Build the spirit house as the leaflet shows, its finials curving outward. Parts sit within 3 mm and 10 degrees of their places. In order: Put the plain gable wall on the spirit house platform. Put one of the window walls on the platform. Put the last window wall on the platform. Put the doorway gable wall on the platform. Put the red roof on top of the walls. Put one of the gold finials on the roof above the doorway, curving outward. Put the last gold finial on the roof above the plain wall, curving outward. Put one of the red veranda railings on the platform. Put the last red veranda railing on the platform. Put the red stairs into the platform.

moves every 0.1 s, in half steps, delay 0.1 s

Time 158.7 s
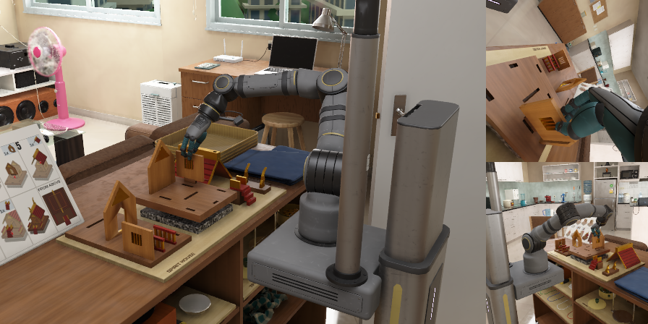C521 R466642628469594514446495416004t513529604i520545606m506545605e564592616

hold
R496502501
R491506502
R487510503
R485512504
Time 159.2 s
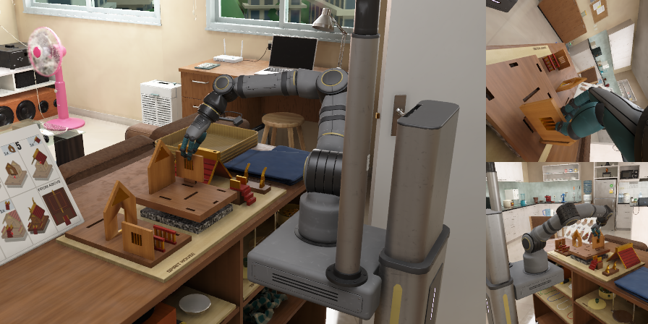C521 R466643628469594515446495416004t513529604i520545606m506545605e564592616

hold
R494506502
R497502500
hold
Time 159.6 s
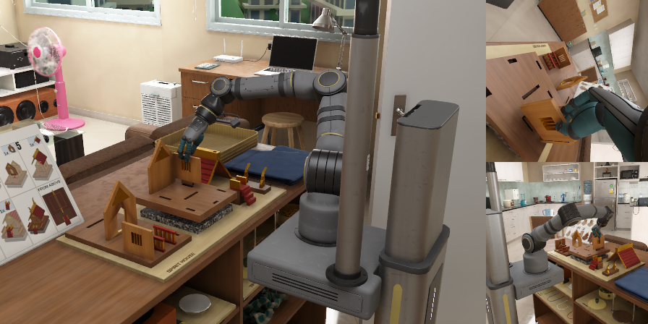C521 R464644629469594515446495416004t513529604i520545606m506545605e562593617

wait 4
R500502500500502500500
R500504500
R501508502
R501512502
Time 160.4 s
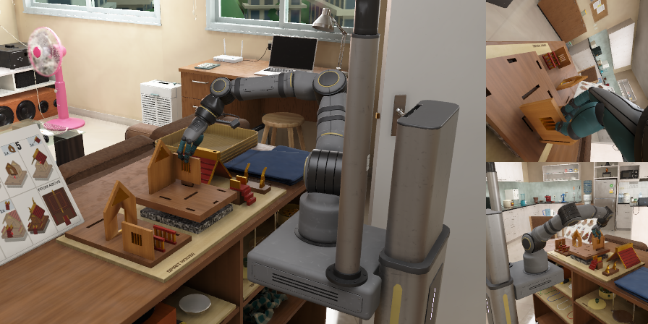C521 R464645629469594515446495416004t513529604i520545606m506545605e562593617

R501514502
R500514500
R500514500
R498512501
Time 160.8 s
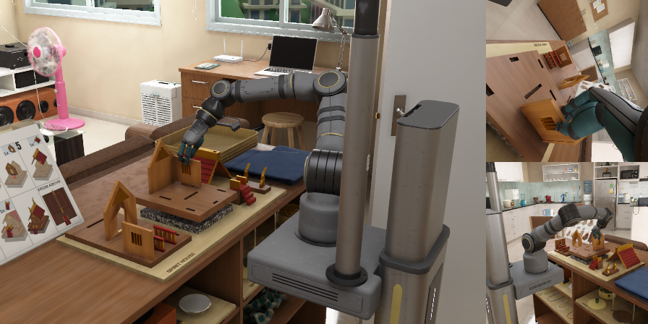C521 R464647629469594515445495416004t513529604i520545606m506545605e562593617

hold
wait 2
R500502500t501508497i499496498m500497498
Rt500503499i500499499m500499499
Rt500499500i500501500m500501500
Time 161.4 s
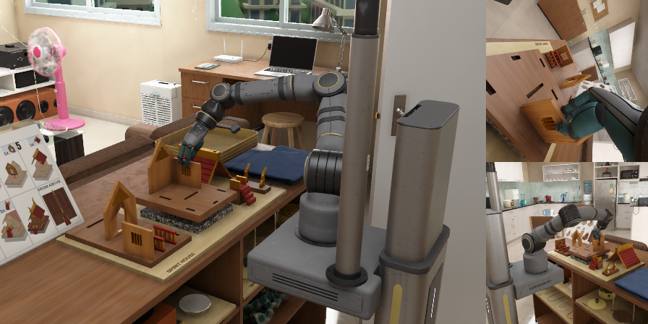C521 R464648629469594515445495416004t513529604i520545606m506545605e562594617

Rt500499500i500501500m500501500
R500498500t500498500i500502500m500502500
Rt500498500i500503500m500503500
R500494500t500494500i499507500m500507500
R500490500t500489500i500514500m500512500
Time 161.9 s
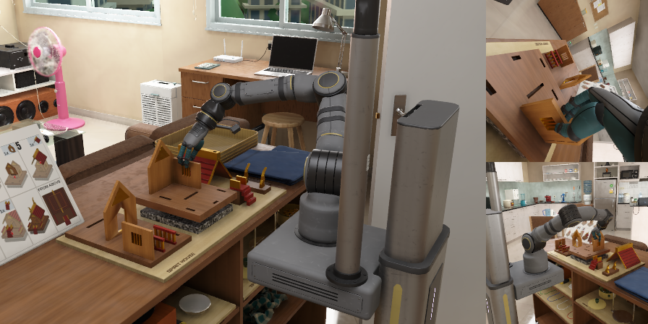C521 R464648629469594515445495416008t512526604i521547606m506548605e562594617

R503466497t500486500i499515499m500515500
R505444488t500491500i500512499
R498434457t500496500i500507500
R486444421
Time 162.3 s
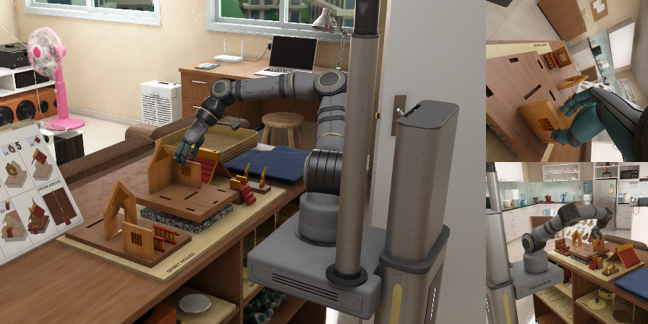C521 R464644628469594515446495416035t512514604i520562605m506562605e563592616

R473468385502498499500
R463488364
R460504354
R458510351
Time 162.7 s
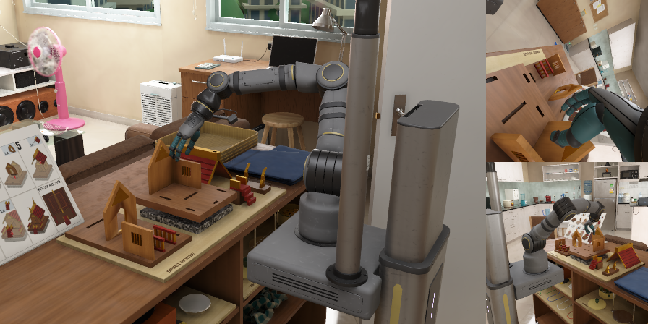C521 R461638614469594516446496416039t512513604i520565606m506564605e563585611

R458512348502498499500
R456512349
R456512349
R456512349502500499500
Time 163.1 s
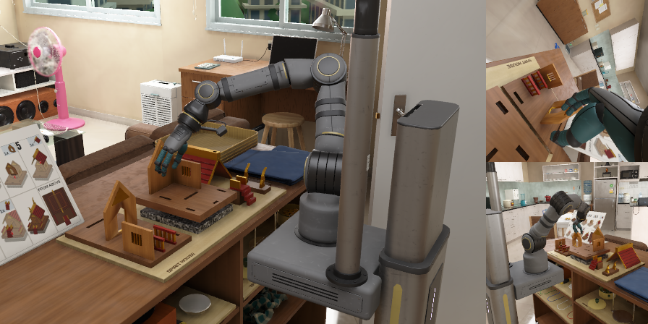C521 R455639591470594516446498416039t512513604i520565606m506564605e557579605

R458512351
R457516354502498499500
R458534367
R460552385
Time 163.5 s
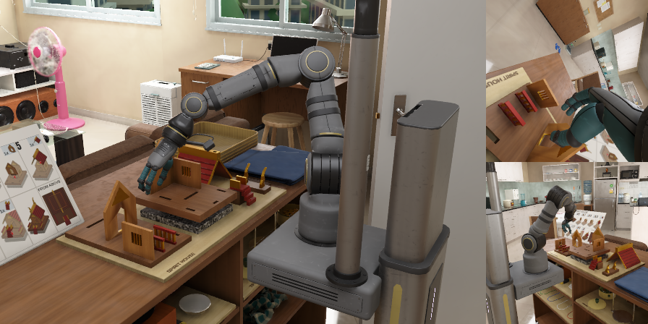C521 R448641568471594517446499416039t512513604i520565606m506564605e547573596

R466564414501500502500
R474564444501500502500
R485546469
hold
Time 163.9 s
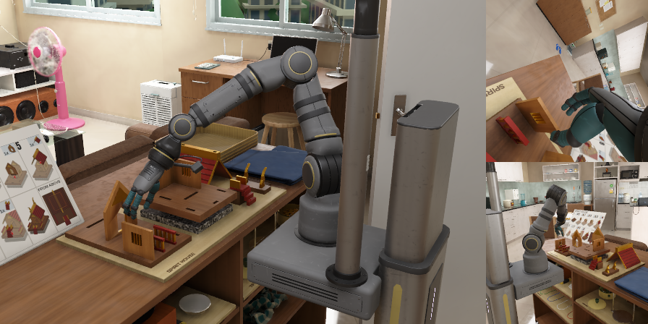C521 R442650552471594518447500415039t512514604i520565606m506564605e535573590

hold
R500502500
hold
hold
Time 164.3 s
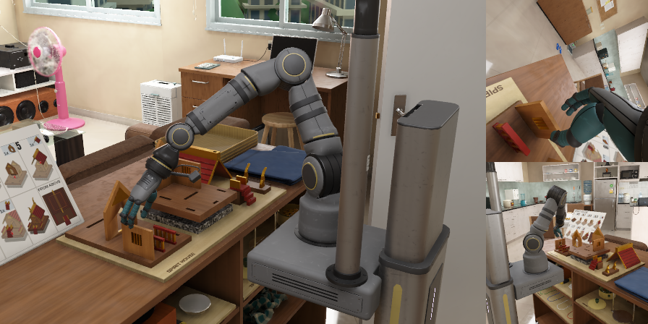C521 R441653550471594518447500415039t512514604i520565606m506564605e533573589

R498512501t500503500i500497500m500497500
R498526501502500499500t500506500i500494500m500495500
R498536501
R498536501t500505500i500494500m500495500
R498524501t500504500i500494500m500495500
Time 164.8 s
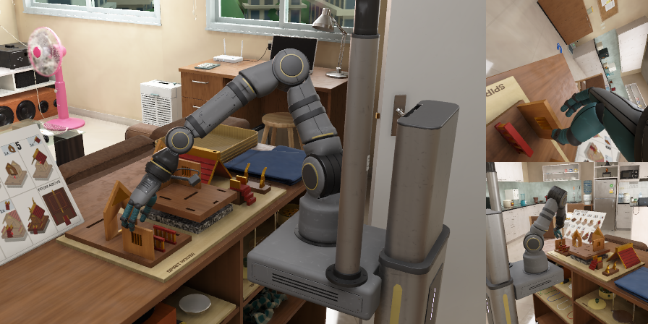C521 R441656550471594518447500415030t512518604i520560606m506560605e531574589

R501514502t500504500i500494500m500495500
Rt500504500i500494500m500495500
Rt500504500i500494500m500495500
Rt500504500i500494500m500495500
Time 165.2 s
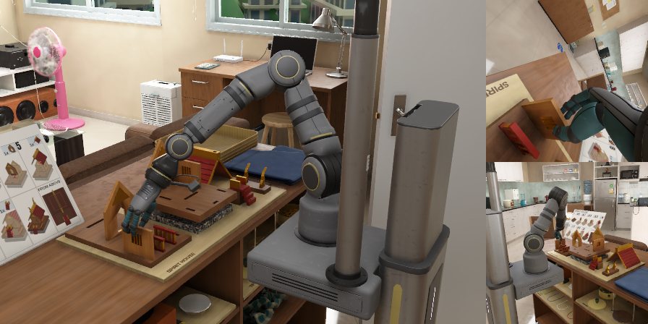C521 R441660550471594519447500415019t512522604i520554606m506555605e529575589

Rt500504500i500494500m500495500
Rt500504500i500493499m500495500
Rt500505500i500493499m500495500
Rt500505500m500495500
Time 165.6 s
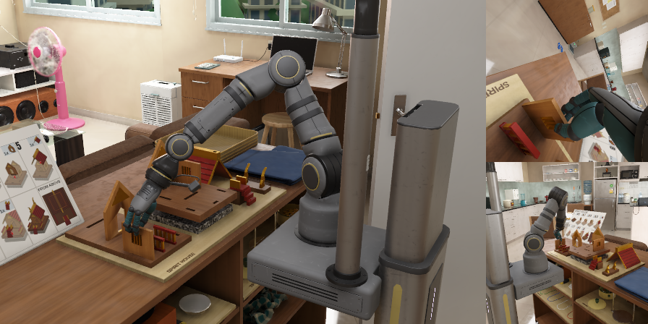C521 R441660550471594519447500415009t513527604i520547606m506549605e529575589

Rt500499500i499500500m500495500
Rt500504499i499498499m499499499
Rt501509497i498496498m499498498
Rt501514496i498494498m499498498
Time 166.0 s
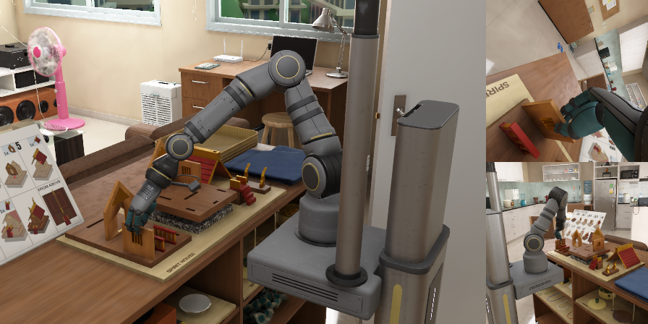C521 R441659550471594519447500415006t513526605i520545606m506545606e529575589

Rm500496498
Ri499493498
Rt501511497
hold
Ri498493497
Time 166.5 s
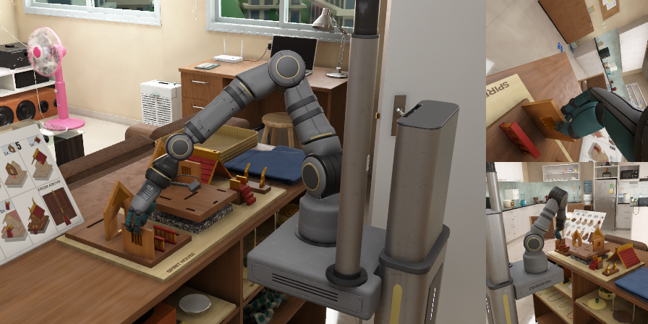C521 R441660550471594519447500415004t512529605i521544606m506545605e529575589

Rt502511496
Ri498495498
hold
hold
Rt501511497
Rt500511497
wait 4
R498474501
R500444503
R498406504
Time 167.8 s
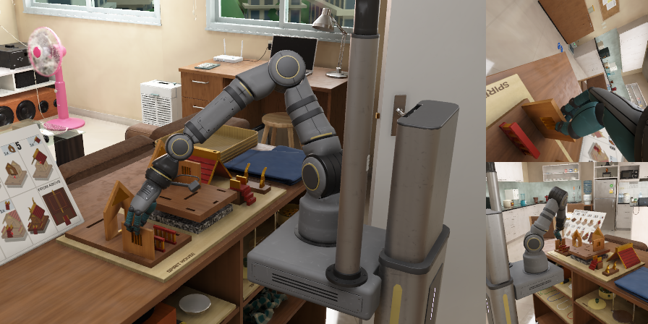C521 R441659550471594519447500415004t512529605i521545606m506545605e529575589

R502382512
R507384541
R516404573497500500500
R524438607
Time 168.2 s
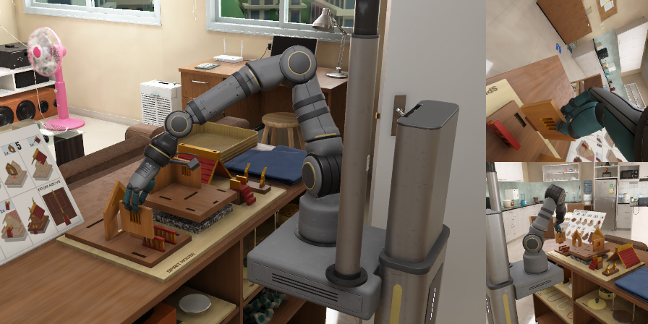C521 R441644552471594519447500415004t512529605i521545606m506546605e537571588

R526468629496500501500
R529490642497500503500
R529500645497500503500
R530502646497500503500
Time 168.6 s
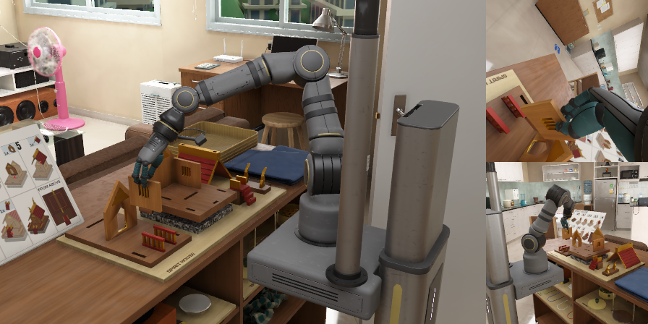C521 R445636569471594517447499415004t512529605i520545606m506546605e545573596

R530502646
R529508642496502501500
R525514635
R519528608
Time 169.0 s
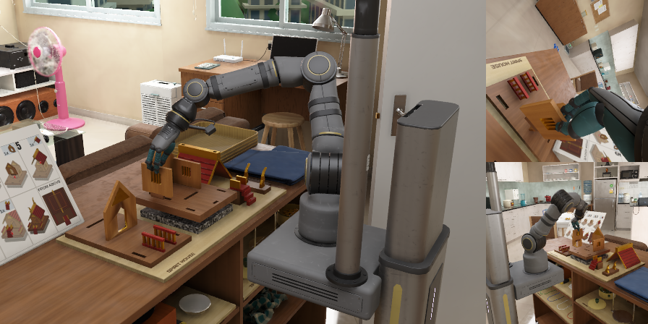C521 R449636591469594515447496415004t512529605i520545606m506546605e552579605

R512538578498500501500
R506532545
R502520522
R501508507
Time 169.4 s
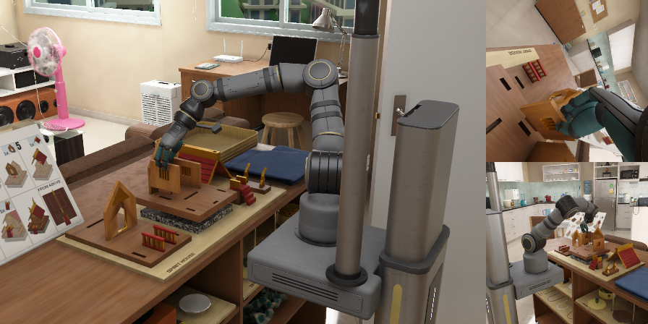C521 R452641606469594514447495416004t512529605i520545606m506546605e554585611

hold
hold
hold
R494506502502506496500
R490514503502510496500
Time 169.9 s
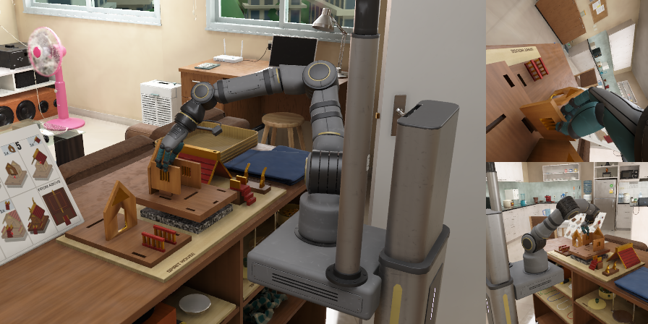C521 R452642607469594514447495416004t512529605i520545606m506546605e554586612

R488514505502510496500
hold
hold
R498500501500502500500
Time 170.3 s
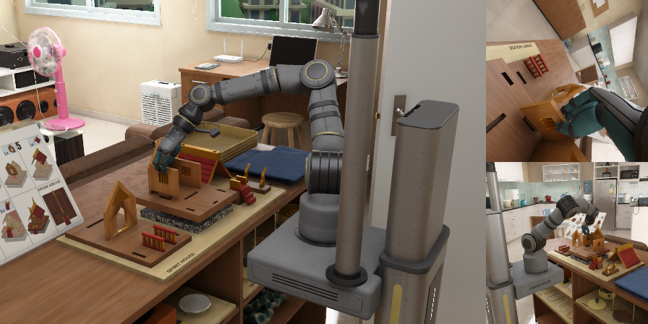C521 R450644607471594516443497418004t512529605i520545606m506546605e552585611

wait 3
R501500502
R503502500
R503506500
R500510500
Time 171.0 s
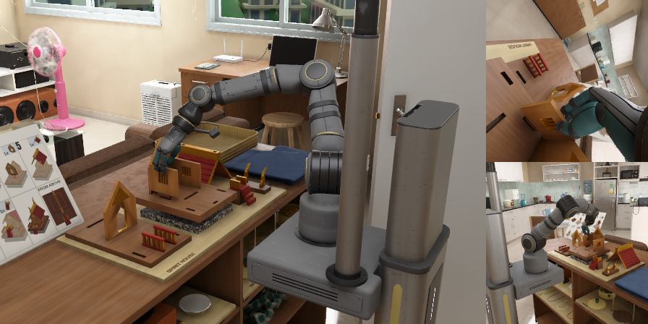C521 R450645607471594516442497419004t512529605i520545606m506546605e552585611

R500512500
R500514500
R501514502
R501514502
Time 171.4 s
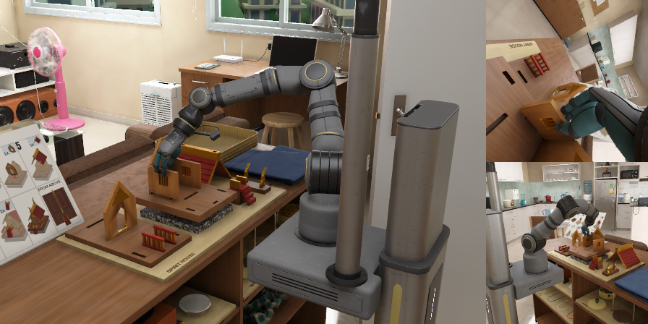C521 R451646607471594516442497418004t512529605i520545606m506546605e552585611

R500510500
R500506500
hold
hold
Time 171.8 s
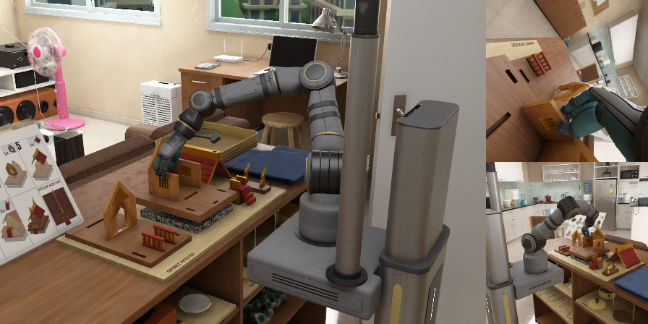C521 R451648607471594517442497418004t512529605i520545606m506546605e552586612

hold
R498502501t502508498i499496499m500497499
Rt501503499i500499499m500499499
Rt500499500i500501500m500501500
Rt500499500m500501500
R500498500t500498500i500502500m500502500
Rt500498500i500503500m500503500
R500494500t500494500i500507500m500507500
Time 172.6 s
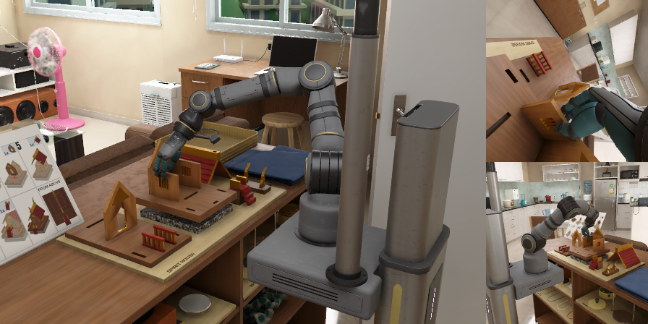C521 R451648607471594516442497418008t512527605i521546606m506548605e552586612

R502490499t500490500i500513500m500511500
R503468497t501487500i500515500m500515500
R505444493499504498500t501491500i499513500
R497432484496516498500t501496500
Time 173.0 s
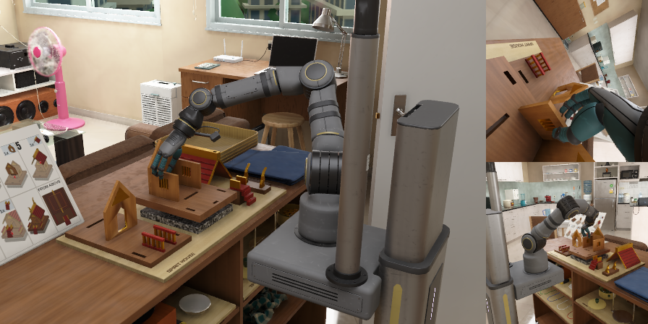C521 R451646607471594516442497419031t512516605i521560606m506560605e552585612

R488434473493530498500
R479452465490542498500
R474468459489548496500
R471480459489550496500
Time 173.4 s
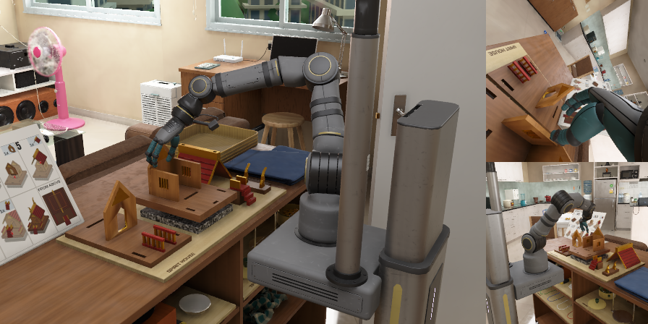C521 R449636603475595517430495429038t513514605i520565606m506565605e553579605

R470486457486552496500i500499500
R468488459487552497500m499500500
R470488460487552497500
R470486460487552497500
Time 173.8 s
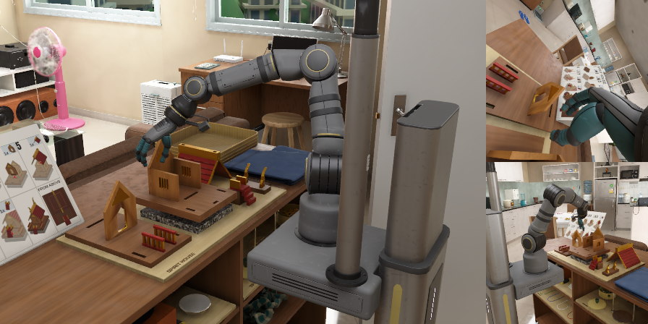C521 R445634596482597517413493451038t513514605i520564606m506565605e550572595

R470488460487552497500
R470486460487552497500
R470486460487552497500
R469486463487552497500
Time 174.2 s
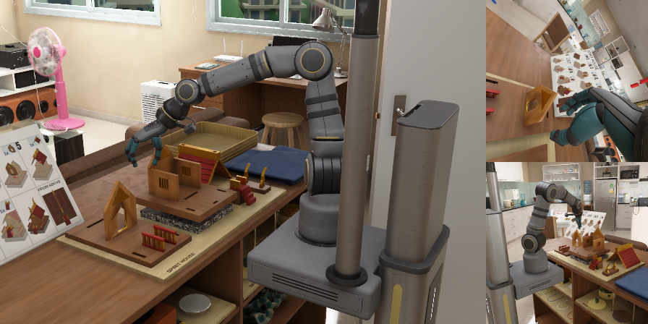C521 R441633590489598514403492477038t513514605i520564606m505565605e546567581

R468490464487552497500
R467494470487552497500
R464500472487552497500
R464506478487554497500
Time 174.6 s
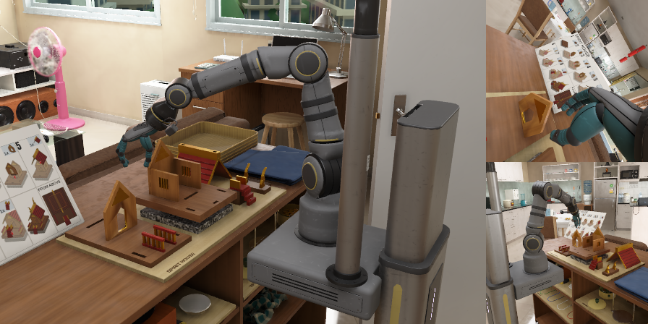C521 R436631584494599510400494505038t513514605i520564606m505565605e541566574

R462514482489554496500
R460518489489554496500
R460522492489552496500
R462524495489548499500
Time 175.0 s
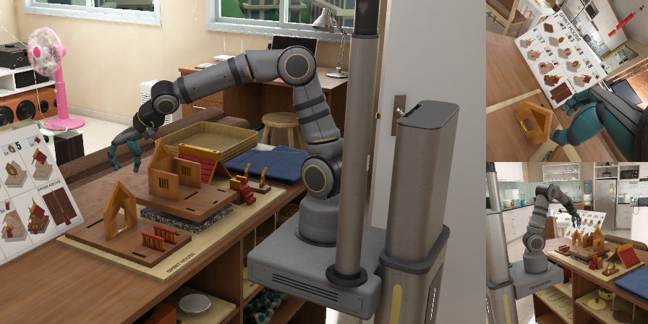C521 R430633581499600505406497533038t513514605i520564606m505565605e534568574

R468522495490542498500
R479516499494528499500
hold
hold
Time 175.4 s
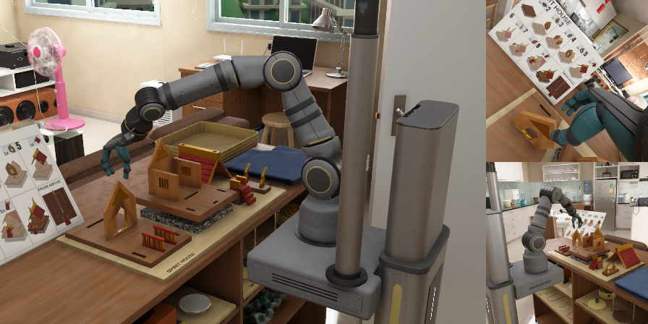C521 R425637580500600500414500552038t513514605i520564606m505565605e526571575

hold
hold
R498516501t500504500i500496500m500497500
R498532501t500506500i500494500m500495500
R498550501i500494500
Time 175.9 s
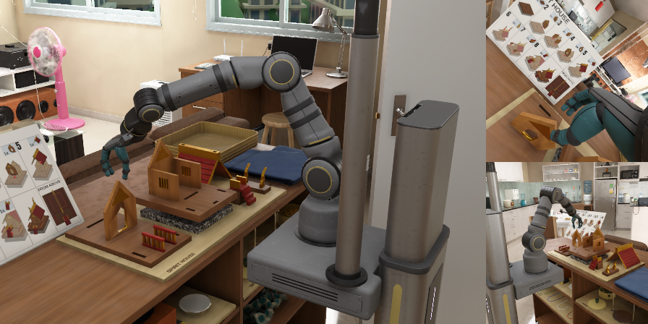C521 R425637580500600500415500553037t513515605i520564606m505564605e525572575

R501558502498502501500t500506500i500493500m500495500
R501556502t500505500i500493500m500495500
R501550502t500505500i500493500m500495500
R501534502t500505499i500493499m500495500
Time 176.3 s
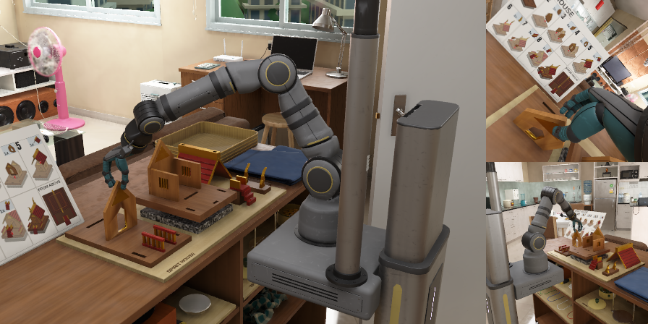C521 R425645580500600500416500554023t513522605i520555606m505558605e523573575

Rt500506499i500493499m500495500
Ri500494500m500495500
Ri500495500m500495500
Rt500503500i500495500m500495500
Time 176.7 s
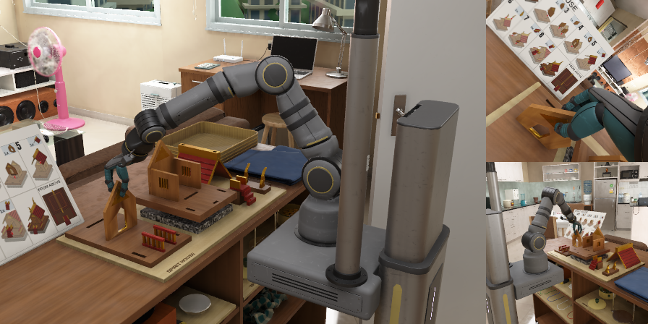C521 R425650580500600500416500554010t513527604i520547605m505552605e522574575

Rt500498500i500499499m500495500
Rm500495500
Rm500495500
Rt500502500i500499500m500500499
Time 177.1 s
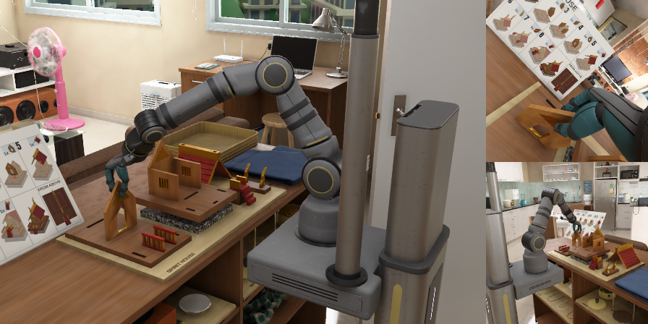C521 R425650580500600499416500554007t513526604i520545605m505546605e522574575

Rt500507499i499497500m500499499
Rt500511498i499495499m500498498
Rt501511497i499494498m500496498
Rt501511497i499493498m500494498
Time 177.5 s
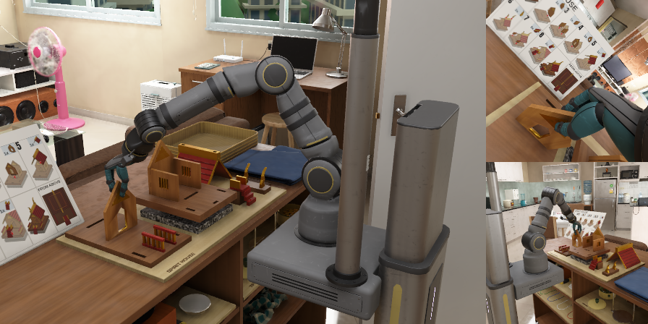C521 R425650580500600499416500554005t513528604i520545606m505546605e522574575

hold
hold
Ri498493497
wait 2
Ri499496498
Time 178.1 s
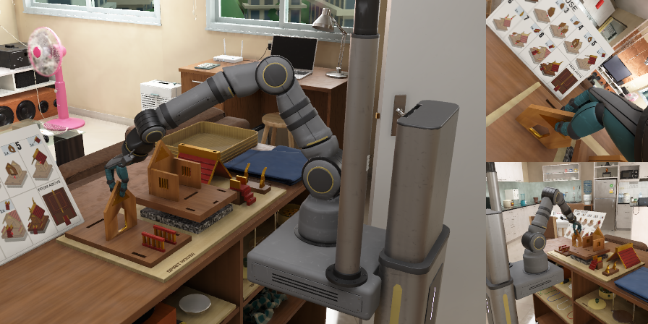C521 R425649580500600499416500554004t513528605i520544605m506544605e522574575

hold
Rt500512496
Ri498495498
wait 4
R498472501
R501440502
R504400502
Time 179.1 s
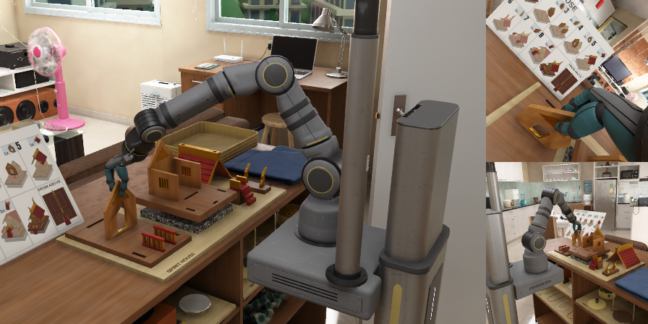C521 R425648580500600499416500554003t513528604i520544605m506545605e522574575

R517378499
R550390495
R590416490
R625452491
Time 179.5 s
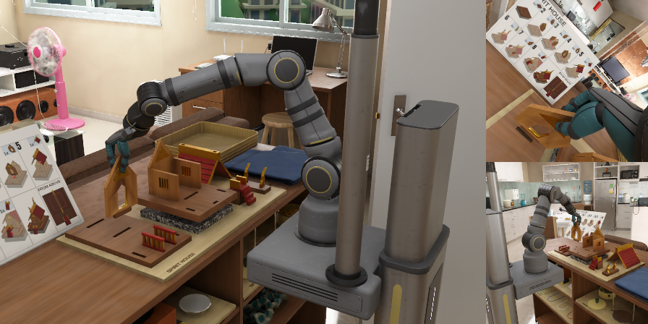C521 R428631580499600499416500554003t513528604i520544605m506545605e528570574

R641478501
R638494529500500500500
R629502562
R610506596501500502500
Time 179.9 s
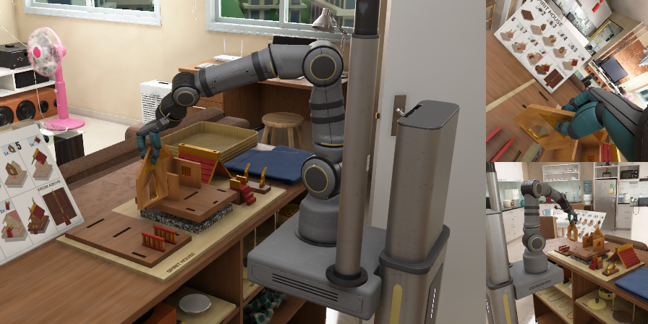C521 R449627581499600500415499553003t513528604i520544605m506545605e547564562

R592506618
R577506628
R569510627
R552518610
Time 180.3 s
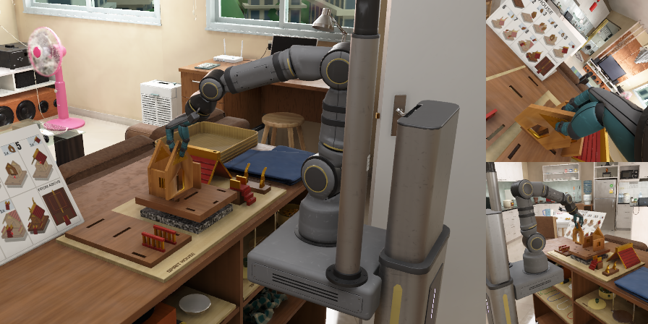C521 R463628598498600500415498553003t513528604i520544605m506545605e558564555

R534528586
R516524554
hold
hold
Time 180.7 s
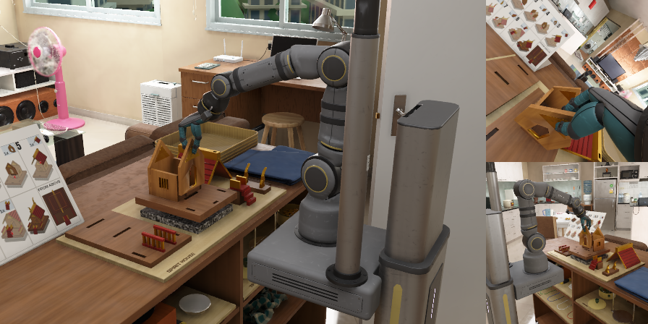C521 R469632611498600500415498553003t513528604i520544605m506545605e557564558

hold
R500500503501502502500
hold
hold
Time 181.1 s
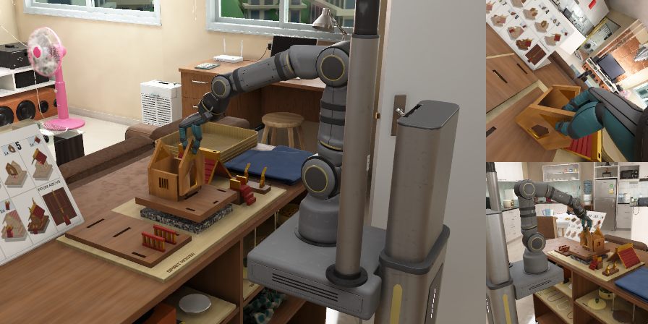C521 R469632611498600500416498554003t513528604i520544605m506545605e557564559

R498500501500500500500
hold
R495504504
R494508505502500499500
R492512509
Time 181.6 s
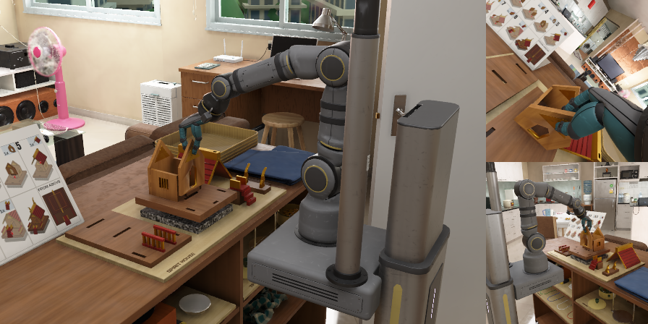C521 R469632611498600501416498554003t513528604i520544605m506545605e557564559

R492512509503502497500
R494508508
hold
hold
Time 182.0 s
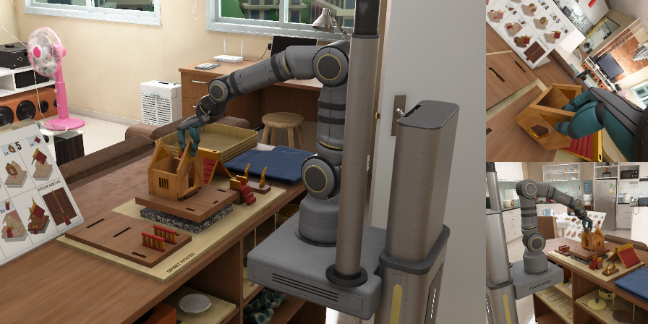C521 R468634612499600502416498554003t513528604i520544605m506545605e555564560

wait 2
R500500503
R500502503
R500504503
R501508502
